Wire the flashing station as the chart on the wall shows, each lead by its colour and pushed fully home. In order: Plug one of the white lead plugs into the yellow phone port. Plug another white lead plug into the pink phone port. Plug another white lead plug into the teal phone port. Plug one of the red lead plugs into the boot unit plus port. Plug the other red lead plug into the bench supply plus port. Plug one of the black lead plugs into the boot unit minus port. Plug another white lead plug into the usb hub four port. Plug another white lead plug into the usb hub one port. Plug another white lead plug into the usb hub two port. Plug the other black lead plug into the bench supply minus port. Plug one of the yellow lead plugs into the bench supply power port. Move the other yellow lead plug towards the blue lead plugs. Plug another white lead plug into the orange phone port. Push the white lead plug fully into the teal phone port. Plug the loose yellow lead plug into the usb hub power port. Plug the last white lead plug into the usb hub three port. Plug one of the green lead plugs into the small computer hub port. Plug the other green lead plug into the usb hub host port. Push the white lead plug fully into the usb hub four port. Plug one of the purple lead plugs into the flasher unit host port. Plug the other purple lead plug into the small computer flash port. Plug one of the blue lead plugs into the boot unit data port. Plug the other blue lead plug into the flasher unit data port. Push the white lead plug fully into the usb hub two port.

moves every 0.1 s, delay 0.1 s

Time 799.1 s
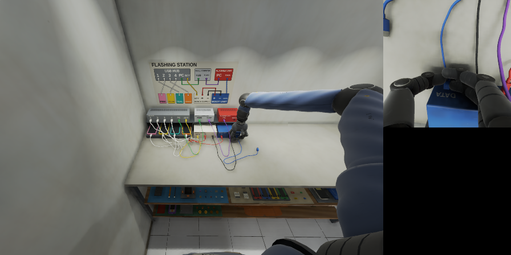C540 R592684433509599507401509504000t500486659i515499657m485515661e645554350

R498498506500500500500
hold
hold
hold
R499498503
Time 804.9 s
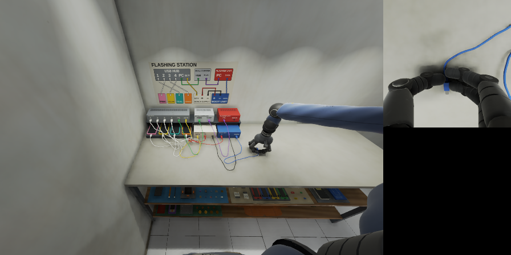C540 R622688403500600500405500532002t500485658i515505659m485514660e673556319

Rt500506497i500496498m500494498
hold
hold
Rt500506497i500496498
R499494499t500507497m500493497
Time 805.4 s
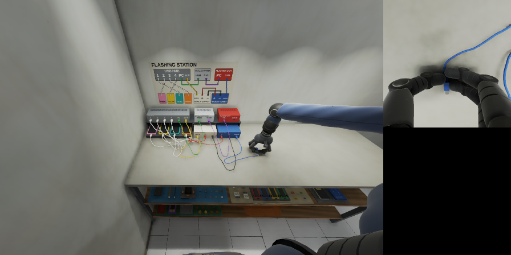C540 R622688403500600500405500532001t500485658i515504659m485514660e673556319

R499485499i500495498
R496474498501500502500
R490464498502500505500t500507496i500495497e509489487
R484456497503499508500t500508496i500494497m500492497
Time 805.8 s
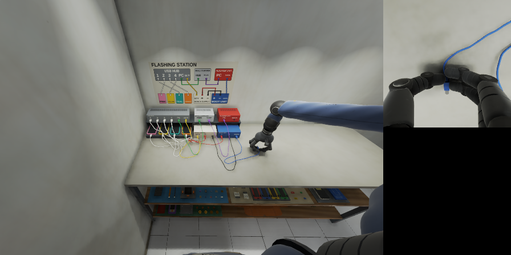C540 R622683403499600500405499532001t500486659i515504660m485514660e674555317

R478452497503498510500t500509495i500494496m500491496
R476452497503499512500t500510494i500493496
R475453498503499512500m500490495
R477457498503498511500
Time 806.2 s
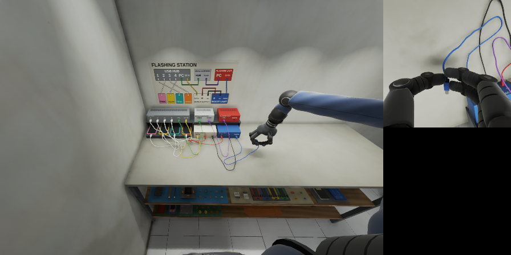C540 R613663402485599506406484530000t500486658i515503659m485514660e680551308

R480462498503498510500
R484470498502499509500
R489478498501500507500e504498491
R493486498e502497496
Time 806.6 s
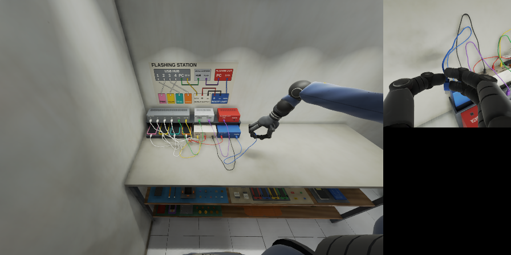C540 R604647402471595510409469527000t500486658i515503659m485514660e683550301

R496493499500499502500e499498500
hold
hold
hold
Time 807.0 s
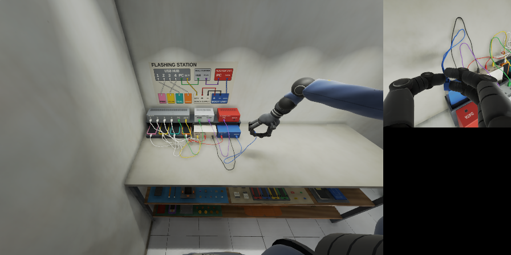C540 R602644402467594509410466526000t500486658i515503659m485514660e683548300

R502507499t500508495i500494497m500492496
R506517500501500501500t500506497i500497498m500494497
R511527501501500502500t500505498m500495498
R514535501501501502500
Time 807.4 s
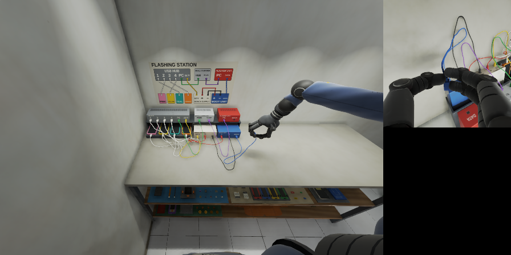C540 R604648402466594510410465526000t500486659i515503660m485514660e684549300

R517540502501501502500t500506497m500494497
R517542502501500502500t500507496i500496497m500493496
R517542501502500502500t500508496i500495497m500492496
R517541501502500502500t500509495i500494496m500491496e499508500
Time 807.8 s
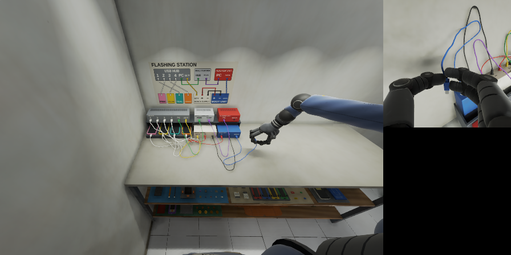C540 R611665403463592510411462526001t500486659i515504660m485514661e684554299

R514536500501500502500i500493496e498507505
R508529500501501501500t500510494m500490495e497507504
R504521499e498505505
R502513498e498503503
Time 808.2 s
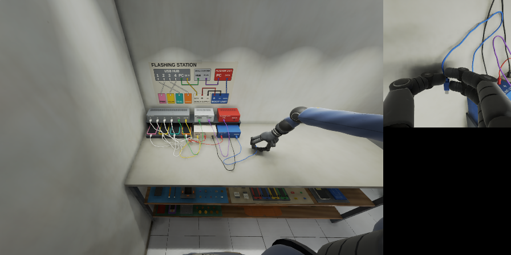C540 R617682404461591511413459526000t500486659i515503660m485514661e683557300

R500505499t500506496i500499497m500494496e499504503
Rt500499498i500508499m500500498
Rt500494500i500515500m500505499
Rt500493501i500515501m500505500
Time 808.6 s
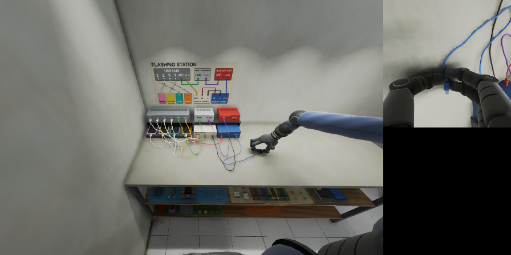C540 R617686404461591511413459526002t500486658i515506659m485515660e683558301

Rt500493501i500510501
Rt500495501i500504501
Rt500496501
hold
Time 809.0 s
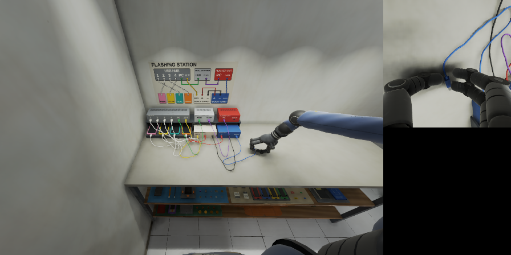C540 R617686404461591512412459526017t500479658i515520660m485519660e683558301

Ri500499500
hold
Rt500498502
hold
R499500498500500499500t500493502i500505500m500504500
R499500498498500493500t500489501i500507500m500507500
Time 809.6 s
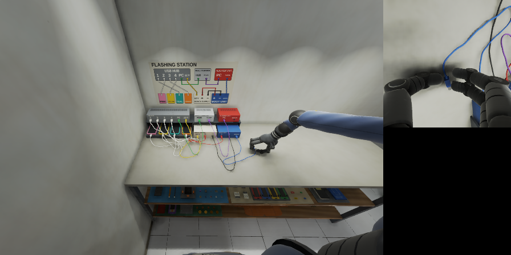C540 R618685404462592512412460526018t500479658i515519660m485520660e683558301

R499500499495500486500t500488501
R499499499494500482500
R498497499495500482500t500501499
R499497499497499488500t500504499i500501500
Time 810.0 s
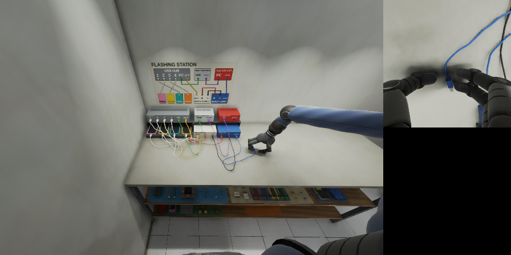C540 R618686404481598506406480528036t500467659i515526660m485526660e679556309

hold
Rt500502500
hold
Rt500501500
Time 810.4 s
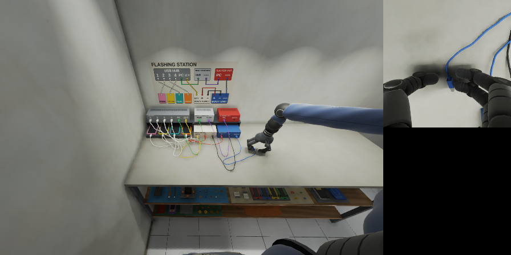C540 R618686404488599504405487528032t500471659i515526660m485526660e676555314

hold
R498498499
R498497499
hold
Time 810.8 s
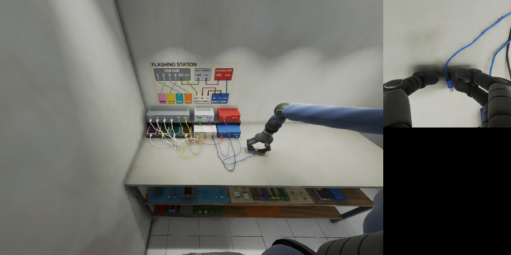C540 R618686404488599504405488528032t500472659i515527660m485526660e676555314

hold
hold
R499499500500495498500
R498500500499488497500
R497500500499485496500
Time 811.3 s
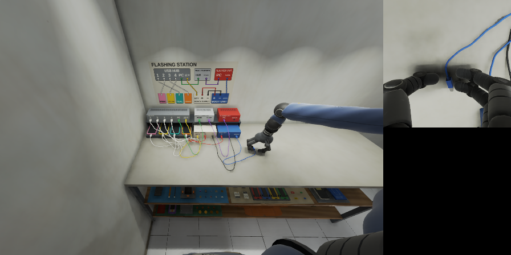C540 R618686404489599503404489525032t500472659i515527660m485526660e675555315

R498499500500485496500t500504500i500495500m500496500e492495513
R498499500500485496500t500505500m500495500
R498501500500486496500t500501500i500499500m500499500
R498504499500488495500t500503499i500497499m500497499
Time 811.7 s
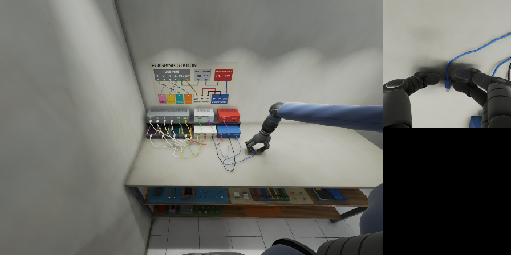C540 R618688404494600500400494502026t500475659i515523660m485523660e672555320

R499503500500490495500t500499500i500499500m500499500
R499501499500494497500t500503499i500496499m500496499
Rt500501500i500499500m500500501
Rt500503499i500498499m500498499
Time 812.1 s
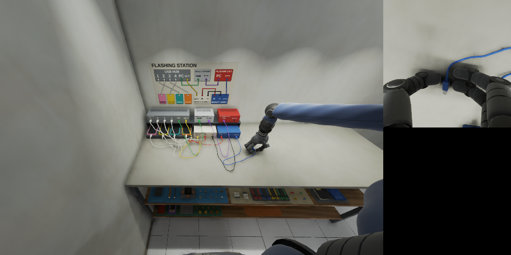C540 R618690404500600500401500487022t500476658i515521660m485521659e670555323

Rt500503501i500496501m500497501
Rt500504501m500496501
Rt500504501i500496501m500496501
Rt500504500i500495500m500495500
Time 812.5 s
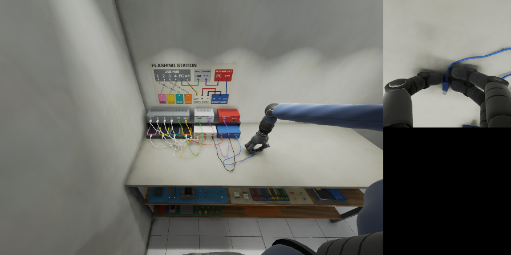C540 R618690404500600500401500487015t500480659i515518660m485518660e670555323

Rt500504500i500494500m500494500
Rt500504500i500494500m500495500
Rt500499500i500494500m500500499
Ri500494499
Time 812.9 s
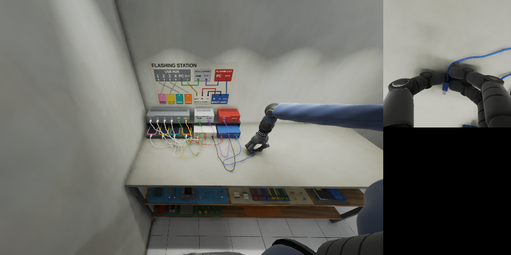C540 R618690404500600500401500487006t500484659i515512661m485514661e670555323

Ri500494499
Ri500494500
Rt500503499i500499499m500498500
Rt500506497i500498497m500496498
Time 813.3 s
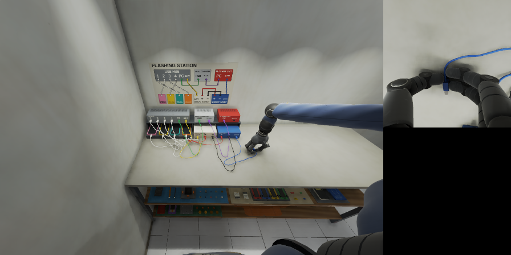C540 R618690404500600500401500487005t500482659i515506661m485515660e670555323

Rt500507497m500495498
hold
Rt500504498i500498499
hold
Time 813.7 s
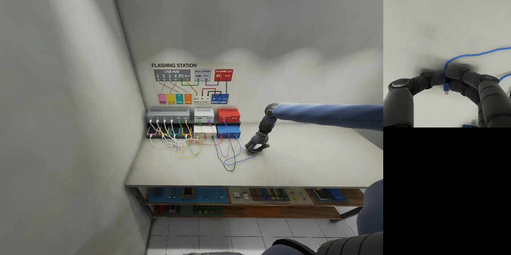C540 R618690404500600500401500487002t500485658i515505659m485514660e670555323

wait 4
R499497499
R499489499
R498479500501501500500
R493470506501506500500
R487465513500512500500
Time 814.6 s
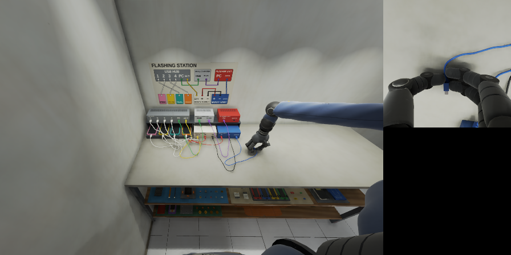C540 R617685405500600500401500488002t500485658i515506659m485514660e671554322

R479467522499519500500t500505498i500497499
R473471529499524500500t500506497i500496498m500495498e476491530
R470474532499525500500t500507497i500495498m500494498e474491532
R470476534500524499500t500508496i500495497m500493497e471487533
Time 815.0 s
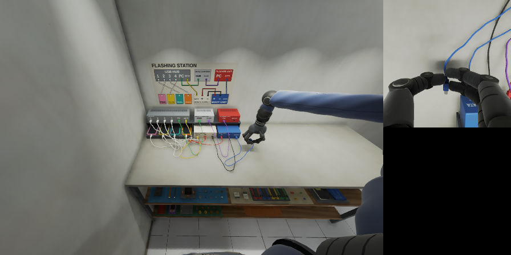C540 R609672414499600500401499515001t500486658i515505659m485513660e665550329

R471485537500521499500t500509495i500494497m500492496e464486537
R473494540500516500500m500491496e462492537
R478501537500510500500i500493497
R482504530501506500500
